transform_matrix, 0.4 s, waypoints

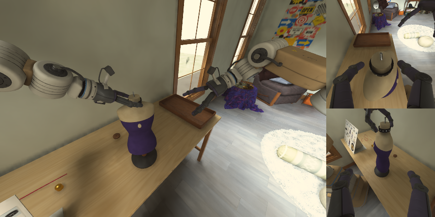R 499 -113 400, -7 82 -56, 100 7 -2, 126, tips 0 -75 146, 0 74 147. L 492 124 414, 57 -59 -57, -72 -69 0, 79, tips 0 48 146, 0 -47 147. Base. Camera 109 0 646, 81 0 -58, 0 -100 0
right matrix: -0.025 0.997 -0.068 0.499 0.564 0.071 0.823 -0.113 0.825 -0.018 -0.564 0.400; gripper: 0.126; thumb: 0.000 -0.075 0.146; index: 0.000 0.074 0.147
left matrix: 0.398 -0.720 0.568 0.492 -0.415 -0.694 -0.589 0.124 0.818 -0.001 -0.575 0.414; gripper: 0.079; thumb: 0.000 0.048 0.146; index: 0.000 -0.047 0.147
base: 0.000 0.000 0.000

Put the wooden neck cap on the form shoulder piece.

right matrix: -0.025 0.997 -0.068 0.499 0.564 0.070 0.823 -0.113 0.825 -0.018 -0.564 0.400; index: 0.000 0.075 0.147
left matrix: 0.422 -0.701 0.574 0.471 -0.396 -0.713 -0.579 0.152 0.815 0.017 -0.579 0.455; gripper: 0.082; thumb: 0.000 0.050 0.146; index: 0.000 -0.049 0.147
